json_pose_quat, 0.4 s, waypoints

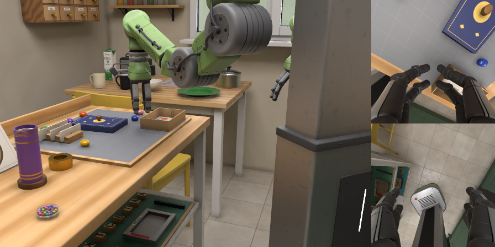R 368 -272 105, 4 2 -100, -40 -91 -3, 126, tips 18 -74 147, 18 74 147, -18 74 147, -18 -74 147. L 456 263 97, 2 -2 -100, 98 -18 2, 12, tips 18 14 146, 18 -14 147, -18 -14 147, -18 14 147. Base. Camera -620 578 377, 88 -38 -29, -40 -92 0
{"right": {"position": [0.368, -0.272, 0.105], "rotation": [0.012, -0.978, 0.206, -0.018], "gripper": 0.126, "thumb": [0.018, -0.074, 0.147], "index": [0.018, 0.074, 0.147], "middle": [-0.018, 0.074, 0.147], "ring": [-0.018, -0.074, 0.147]}, "left": {"position": [0.456, 0.263, 0.097], "rotation": [0.013, 0.767, 0.641, 0.000], "gripper": 0.012, "thumb": [0.018, 0.014, 0.146], "index": [0.018, -0.014, 0.147], "middle": [-0.018, -0.014, 0.147], "ring": [-0.018, 0.014, 0.147]}, "base": [0.000, 0.000, 0.000]}

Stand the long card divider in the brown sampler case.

{"right": {"position": [0.367, -0.272, 0.105]}, "left": {"position": [0.488, 0.357, 0.093], "rotation": [0.007, 0.610, 0.793, 0.003], "gripper": 0.013, "thumb": [0.018, 0.014, 0.147], "index": [0.018, -0.015, 0.147]}}
